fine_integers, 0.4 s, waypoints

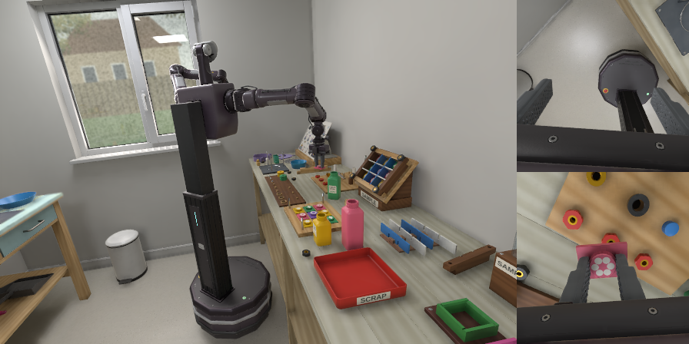R 412 -459 109, 0 0 -100, -17 -99 0, 28. L 442 255 407, 0 0 -100, 0 -100 0, 110. Base. Camera -939 -1085 552, 74 60 -30, 60 -79 -10
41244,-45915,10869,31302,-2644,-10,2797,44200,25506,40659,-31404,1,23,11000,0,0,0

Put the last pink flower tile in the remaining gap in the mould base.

27302,-49314,10963,30994,-5369,-13,2335,44298,25535,40606,-31410,1,17,11000,-7,6,1
